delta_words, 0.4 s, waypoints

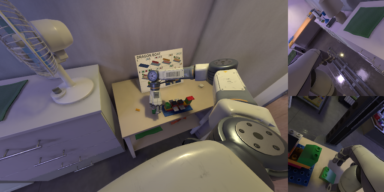R 89 551 382, 0 100 0, 8 0 -100, 50, tips 15 14 125, 24 79 125, 6 79 125, -10 40 66, -22 39 60. L -344 79 41, -1 100 -6, 100 2 4, 96, tips 15 12 123, 21 -106 124, 4 -106 125, -13 -107 122, -28 -104 102. Base. Head -29 48. Camera 600, 0 74 67, 100 0 0

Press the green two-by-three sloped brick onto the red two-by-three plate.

R down 25 near 1 ccw 1 close 10t500505500i500495500m500495500r500500500l500500500 L right 0 E500500
